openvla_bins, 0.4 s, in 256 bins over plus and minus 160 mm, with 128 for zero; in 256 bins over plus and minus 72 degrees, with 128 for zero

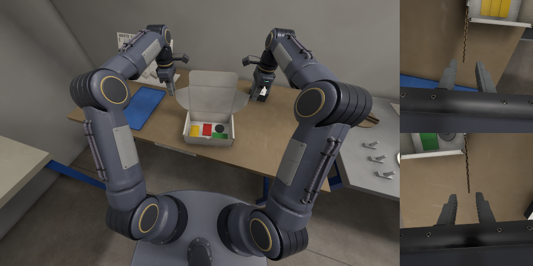R 252 -175 628, -8 62 78, 9 -78 62, 30. L -134 -205 650, 6 63 77, -10 77 -63, 30. Base. Head 6 54. Camera 613, 0 -58 -82

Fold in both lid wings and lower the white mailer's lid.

104 125 129 128 128 128 51 151 129 127 128 128 128 51 128 128 128 128 128
